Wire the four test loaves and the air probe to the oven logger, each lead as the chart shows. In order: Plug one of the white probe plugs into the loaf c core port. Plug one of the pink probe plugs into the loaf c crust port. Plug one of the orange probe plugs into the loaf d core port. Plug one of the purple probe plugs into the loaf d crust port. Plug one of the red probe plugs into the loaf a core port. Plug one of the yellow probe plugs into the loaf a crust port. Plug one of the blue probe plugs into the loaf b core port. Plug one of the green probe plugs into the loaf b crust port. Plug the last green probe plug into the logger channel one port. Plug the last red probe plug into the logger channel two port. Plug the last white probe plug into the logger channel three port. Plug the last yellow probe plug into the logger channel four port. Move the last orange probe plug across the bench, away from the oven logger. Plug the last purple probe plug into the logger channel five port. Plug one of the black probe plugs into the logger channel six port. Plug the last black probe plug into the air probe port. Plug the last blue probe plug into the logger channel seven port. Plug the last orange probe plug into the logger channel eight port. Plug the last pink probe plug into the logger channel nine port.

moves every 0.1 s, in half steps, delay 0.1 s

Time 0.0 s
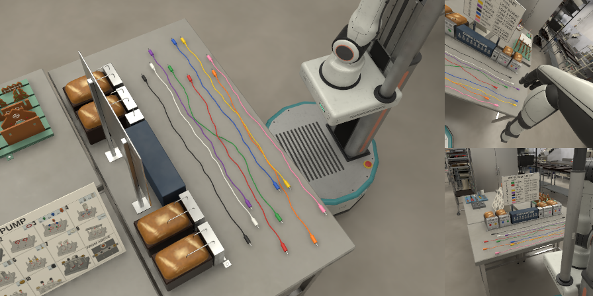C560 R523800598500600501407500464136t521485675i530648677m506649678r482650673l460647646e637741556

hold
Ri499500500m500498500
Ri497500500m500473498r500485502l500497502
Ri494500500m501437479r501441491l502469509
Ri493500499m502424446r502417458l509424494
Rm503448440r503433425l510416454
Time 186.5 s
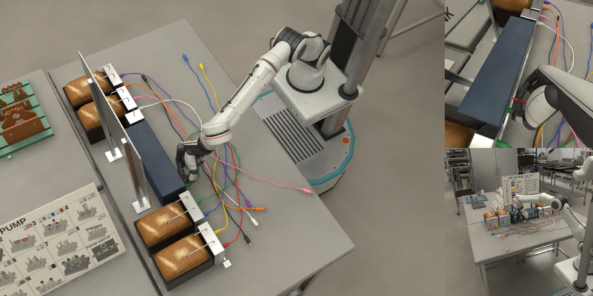C560 R477883441486584447458543580000t524552655i526579657m509564589r485561579l469559571e568804531

Rt503514493i503486492
Rt503516492i503484491
R498498502500498500500t502512495i502488494r500500501
R500498502t501504498i501496498r499500500
R504498504t500499500i500501500r500500499l500500501
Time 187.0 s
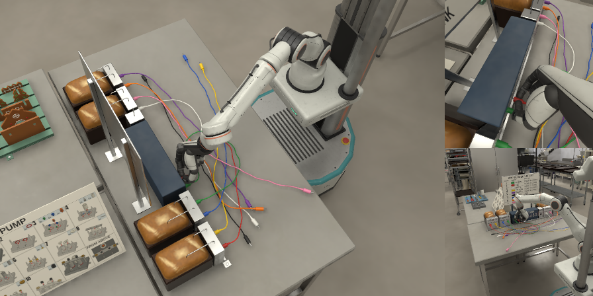C560 R477883441486584447457543579000t524552655i526579657m509564589r486561579l469559572e568804531

R512500506498504502500t500498500r500500499l500500499
R520504510496506506500t500498500i500502500l500500499
R522506512496506508500t500497500i500502500l501500500
R522504510496504508500t500494500i499507499m500499502r500499502l501499502
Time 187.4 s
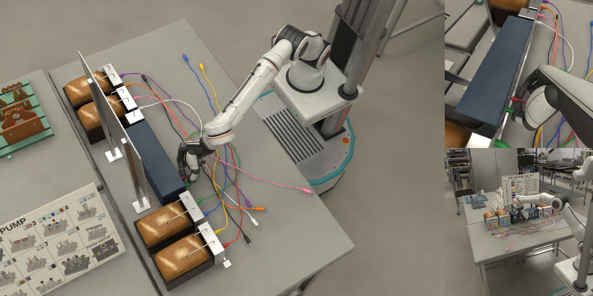C560 R480884442482582446458543580002t524550655i526581657m509565589r486561579l468559571e571800534

R514502508t500494500i499508499m500499508r500499505l501497507
R504500506500502502500t500498500i499505500m500499508r500497510l501498505
Ri500501500m499500509r500499507l500500506
Ri500499500m499499507r500500503l501499506
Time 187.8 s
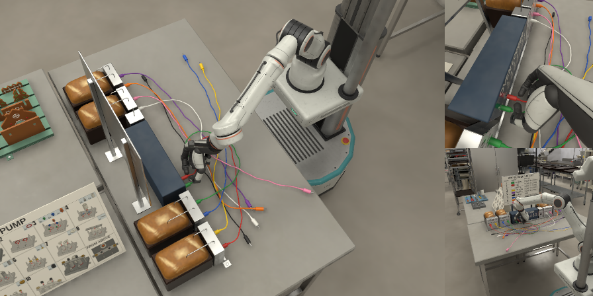C560 R482884443478581445458543580010t524545655i525588656m509563597r486558587l469557577e573798535

Rt500501500m500500503r500500503l501499506
Rm500500503l501499504
Rt500503500i500497500m500500504r500498505l501500503
Rt500504500i500495500
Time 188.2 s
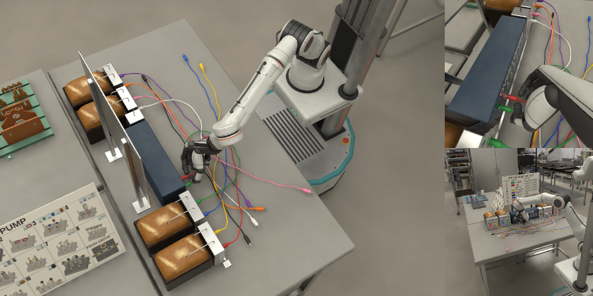C560 R482884443478581445458543580007t524547655i525587656m509562604r486558591l469555584e573799535

Rt500504500
Rt500503500i501495500
Rt500503500i501495500
Rt500503500i501495500
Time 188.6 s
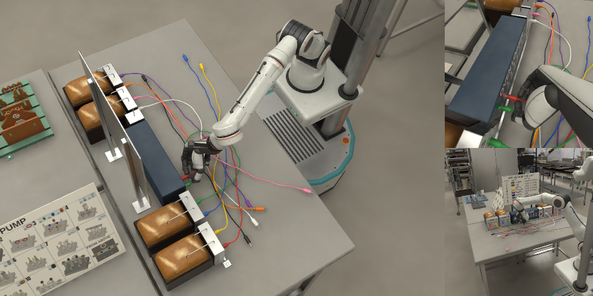C560 R482884443479581445458543580000t524551655i526581657m509562605r486557594l470556585e573799535

Rt500503500i500495500
Rt500504500i500495500
Rt500501499i500498499l500500499
Rt501507496i501493496m500500496r500501497l500500497
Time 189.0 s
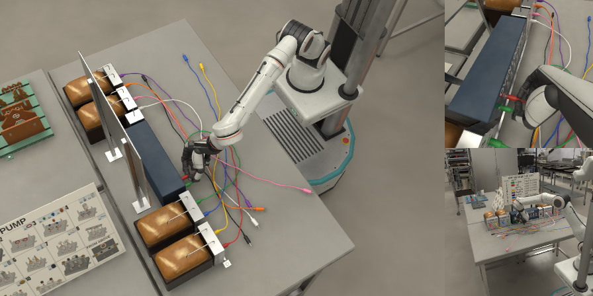C560 R482884443479581445458543580000t524553655i526578658m509562605r486557594l470556585e573799535

Rt502511495i502489494r500500496l501500496
Rt502509496i502491495m500500495r500500496l501501496
R500496502t501507497i501493497m500500495r500500496l501501496
R498496500r500500496l501501496
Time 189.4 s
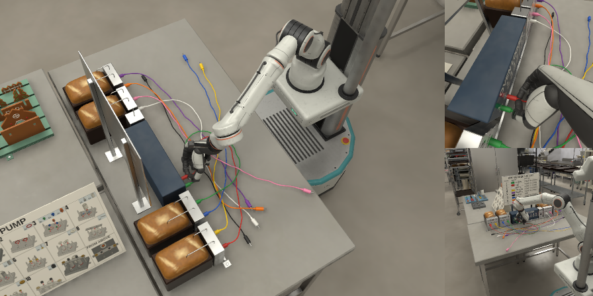C560 R482884443479581445458543580000t524554654i526577656m509562599r486557588l470557580e573799535

R494494498m500500496r500501496l501501497
R492496496t501508497i501492496m500500496r500501496l500501497
R490496496498500500500t502509496i502490495m500500496r500501496l500501497
R488496494t502511495i502489494m500500496r500501496l500501497
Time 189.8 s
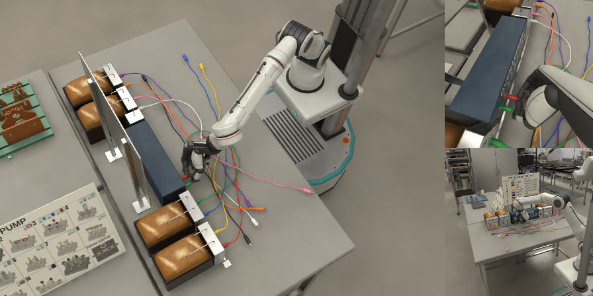C560 R481884442479581445458543580000t523555654i526577657m509562594r486558583l470558575e572799534

R486494494t503512494i503487493m500500496l500501497
R484494494t503513493i503486492m500501497r499502498l500501498
R488496494t503514493m500502498
R492494496t502513494m500501499r499502499
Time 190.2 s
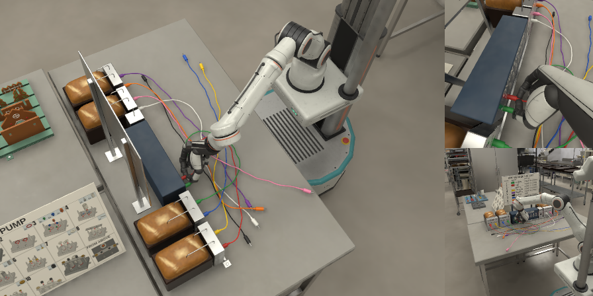C560 R480884442479581445459543580000t524555654i527577656m509563590r486559580l469559573e571800533

R498494500t502510496i501489495
R500494502t502510495m500499501r500501501l501500501
R504494504
Rt503512494i503487493l501499501
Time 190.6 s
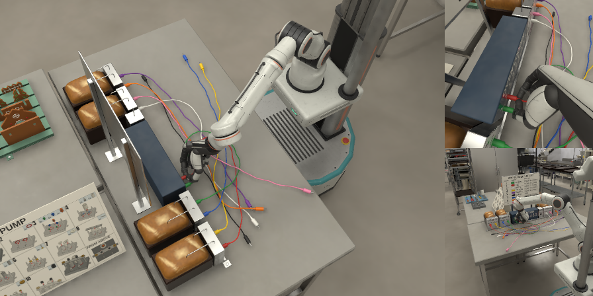C560 R481884442478581445458543580000t524555654i526577657m509563590r486561581l469559573e572799534

hold
R502496504t502513493i502486492r500500499
hold
Rt502515492i502485492m500501499l500501499
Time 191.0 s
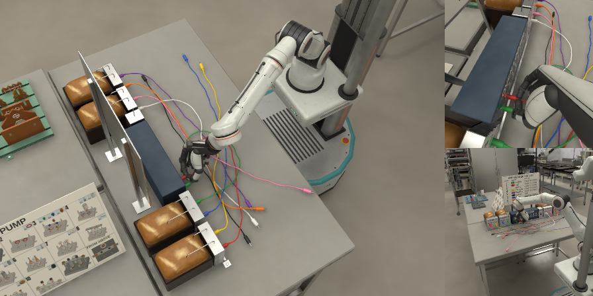C560 R481884442479581445458543580000t524555655i526576656m509563590r486561581l469559574e572799534

hold
Rt502514492i503486492
Rt501509495i501492495m500500503r500499502l501499502
R500498502t500498499i499503498m500499508r500496505l501498504
Rt499490502i498511500m499498514r500498507l501497510
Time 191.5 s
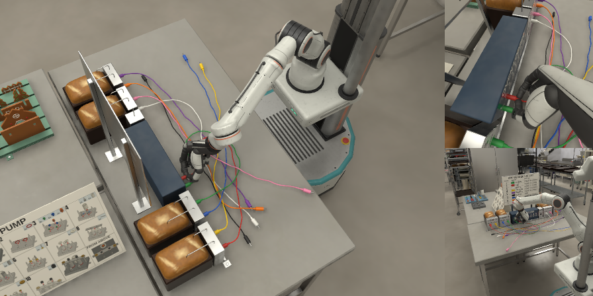C560 R481884442479581445458543580000t524554654i526578656m509563593r486559583l469558575e572799534

Rt500489502i499512501
Rt500492500i499509501m500500507r500500503
Rt500498499i499503500m500500503r500500503l500500502
Rr500500503l500500502
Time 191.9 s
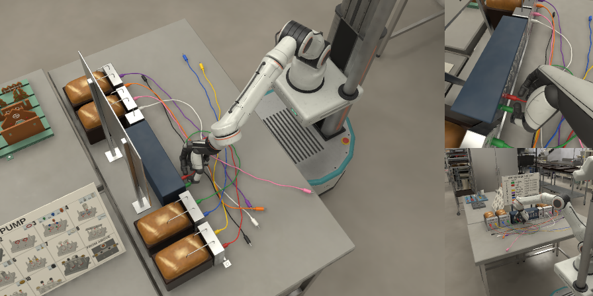C560 R481884442479581445458543580010t524544655i525590657m509562605r486558589l469556583e572799534

Ri500499500r500500503l501499502
R500494504r500500503
R504480514
R510466520500498500500r500500502
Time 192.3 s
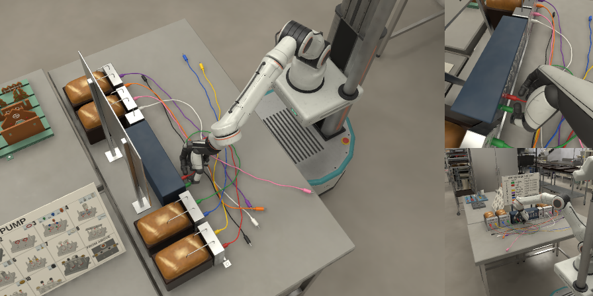C560 R481883442479581445458543580009t524545655i525589657m509562606r486557593l470555585e573798535

R528462511500488504500
R546470499502476508500
R554480487502468510500
R550492481502466510500
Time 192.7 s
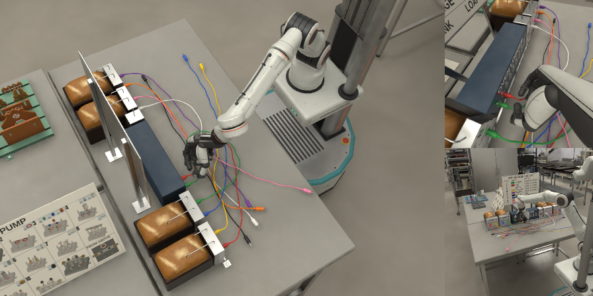C560 R490876442484580443444540572009t524545655i525589657m509562606r486557594l470555585e579792541

R542502479502466508500
R538502479502466508500
R534500481502466510500
R534500481502466510500
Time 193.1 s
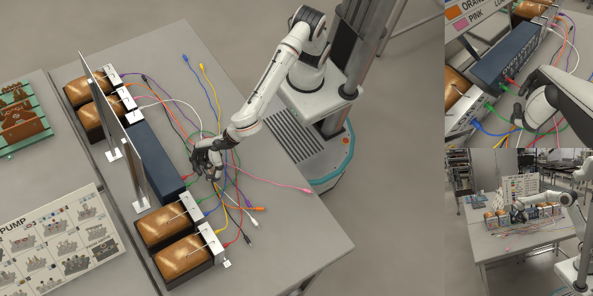C560 R498877438492581442426535558009t524545655i525589657m509562606r486557594l470555585e584789544

R534502481502466510500
R532502483500466510500
R530502483500466510500
R530500483500466510500
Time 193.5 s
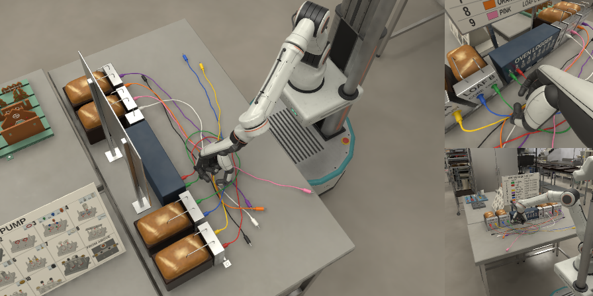C560 R505878433501582442411527537009t524545655i525589657m509562606r486557594l470555585e586787547

R530500483502466510500
R530500483502466510500
R530500481500466510500
R530500481500466510500
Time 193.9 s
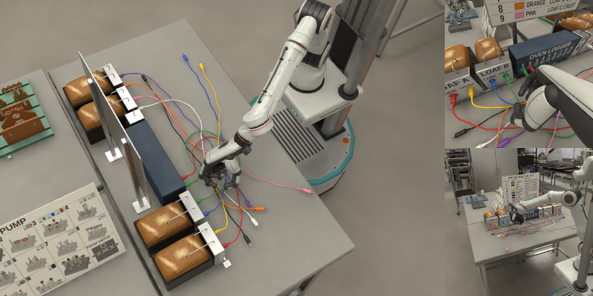C560 R512879429509583446403519512009t524545655i525589657m509562606r486557594l470555585e587786548

R532500481500466510500
R532502483502466508500
R532502481502466508500
R532500479500466510500
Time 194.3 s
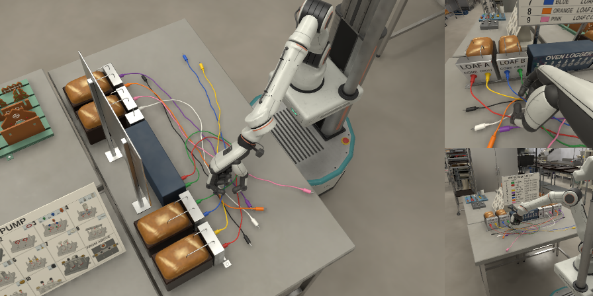C560 R521880424517586452402511484009t524545655i525589657m509562606r486557594l470555585e588786549

R534500479500466510500
R536502479500466508500
R540504475500466508500
R541504473502466510500
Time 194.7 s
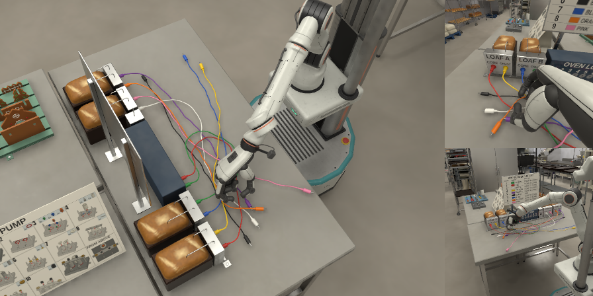C560 R528881419522588457408505462009t524545655i525589657m509562606r486557594l470555585e588786547

R545508471502466508500
R547512471500468506500
R538522479500478504500
R522526490498490502500
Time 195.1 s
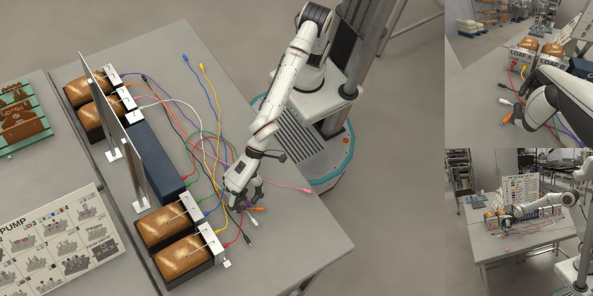C560 R538885413525590466420499440009t524545655i525589657m509562606r486557594l470555585e587788544

R510518496
hold
hold
hold
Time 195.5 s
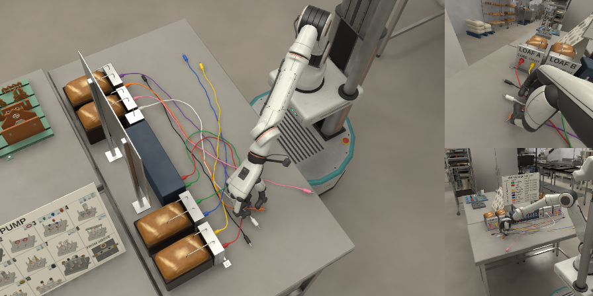C560 R539888412526590465421499439009t524545655i525589657m509562606r486557594l470555585e587789543

R504504486500504500500
R507510470500508500500
R507520464500508500500
R503526470500506500500
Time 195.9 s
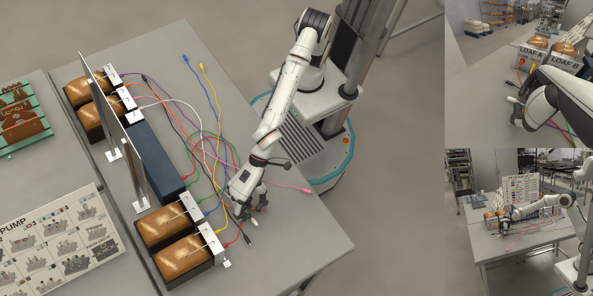C560 R540890407525590464419499441009t524545655i525589657m509562606r486557594l470555585e587791538

R504530484
R502528496
R500514502
hold
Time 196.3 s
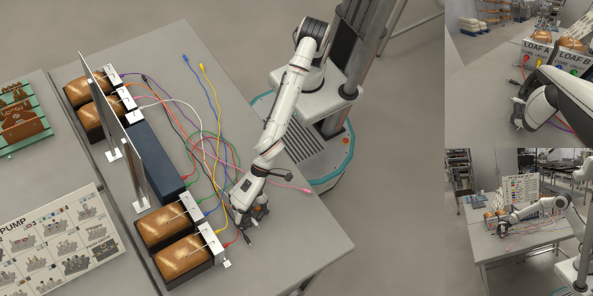C560 R541895403524590464418499443009t525545654i525589656m509562606r486557594l470555585e586794534

hold
hold
Rt499504500i500495500
hold
Rt500504500i501495500
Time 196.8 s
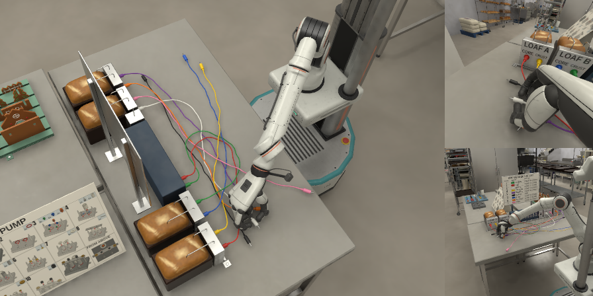C560 R541895403524590464418499443006t525547654i525586657m509562605r486557594l470555585e586794534

Ri501495500
Rt500502500
Rt499503500i500495500
Rt500501500i500498499l500500499
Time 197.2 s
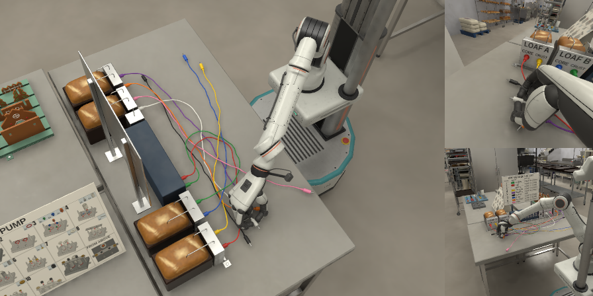C560 R541896404524590464418499443000t525550654i526581657m509562605r486557594l470555585e586794534

Rt500507497i501492496m500500497r500500497l500501497
Rt501513494i502487493m500499495r500500496l501500496
R500502502t501515493i503485492r500500496l501501496
R500496502m500500495r500500496l501501496
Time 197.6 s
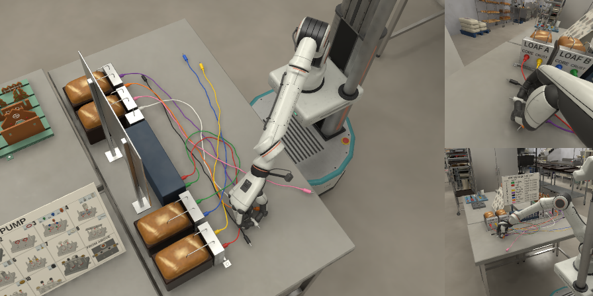C560 R541896403524590464418499443000t525551653i526578656m509561602r486557591l470555582e586794534

R500484504m500500495r500500496l501501496
R498466504500504500500t501513494i501488494m500500496r500501496l501501497
R496446506498508498500t501509497i500492497m500500496r500501496l500501497
R490440518498516496500t501508497i501493497m500500496r499501496l500501497
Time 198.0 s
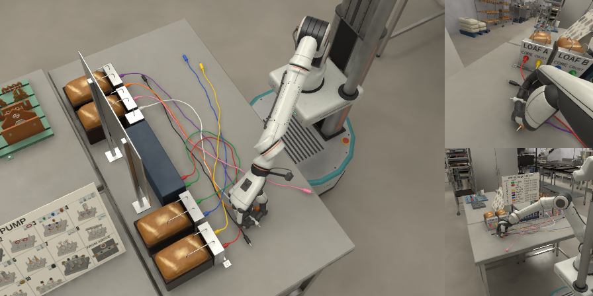C560 R540889404524590463416500446000t524551654i526578656m509561595r486558585l470557577e587792537

R477444534496526492500t502509496i502492496m500500496r499501496l500501497
R469458545496532490500t502511495i502490495m500501496r499501497l500501497
R465476549496534490500t502512494i502489494r500502497l500501498
R465488547496534490500t502514494i502488493m500502498
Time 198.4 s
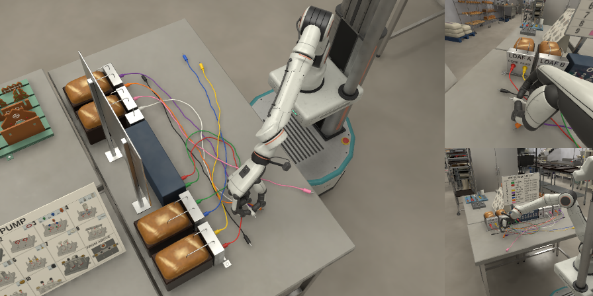C560 R535881411521587456407503463000t524551654i527578656m509562591r486559581l469559573e589787544

R467496549498534490500t502515493i503486492m500502499r500502499
R469500547498534492500
R469500545498534492500
R469500545498536490500i499486492
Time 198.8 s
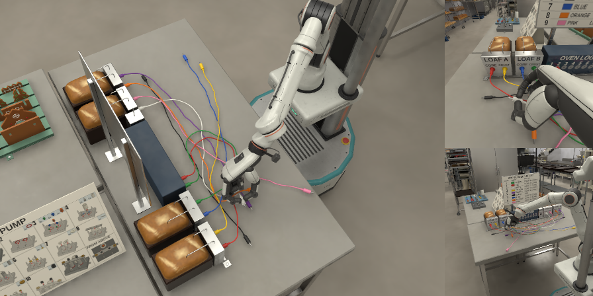C560 R526880421514584447401511490000t525551655i530578656m509564589r486561580l469559573e591785549

R471498543496534490500
R473502541496534490500
R473502541498534490500
R473500541498534490500
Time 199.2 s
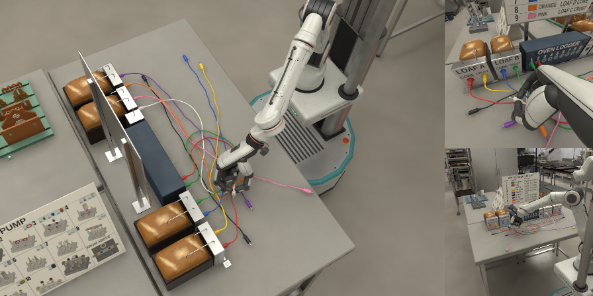C560 R519880429506581441403519515000t524552655i526578657m509564589r486561580l469559573e591784551

R473498541498536490500
R473500539496534492500
R473500539496534492500
R473500541498534490500
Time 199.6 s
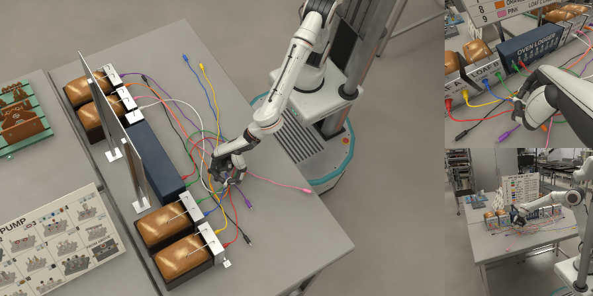C560 R514880436497579438410526536000t524552655i526578657m509564589r486561580l469559573e591784552

R473498541498534490500
R473500541496534490500
R469500543496534490500
R465500545498534490500
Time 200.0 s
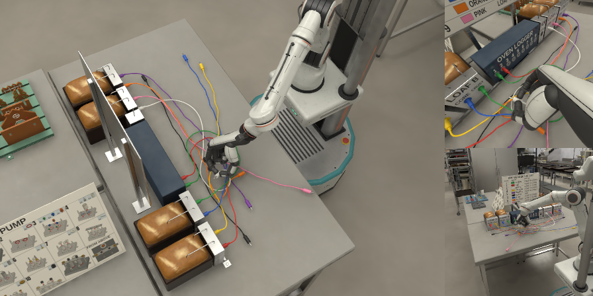C560 R507880445487577438425534557000t524552655i526578657m509564589r486561580l469559573e590784553

R463500547498534490500
R457502545496532490500
R449504537496530492500
R448508523498526494500
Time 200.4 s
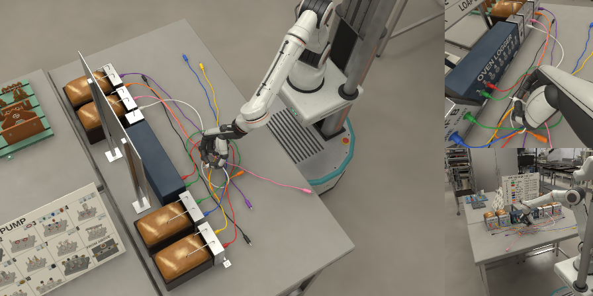C560 R497880455477576440445541572000t524552655i526578657m509564589r486561580l469559573e586785552

R456512503498516496500
R472510495500508498500
R488504496
hold
